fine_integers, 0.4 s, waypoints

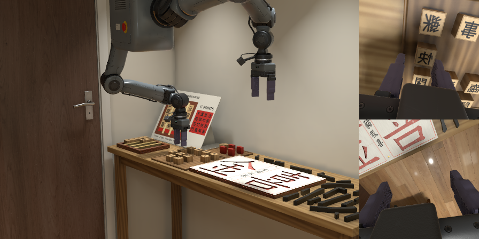R 325 -399 382, 0 0 -100, 0 -100 0, 94. L 281 265 65, 0 0 -100, 20 -98 0, 44. Base. Camera -797 -2146 692, 40 90 -19, 91 -41 -2
32461,-39905,38179,31398,-9,-3,9400,28063,26485,6468,-31210,-3185,31,4397,0,0,0

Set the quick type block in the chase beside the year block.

32462,-39863,38166,31413,-10,-1,9400,28421,25467,5993,-31230,-3143,12,4397,-3,-1,2
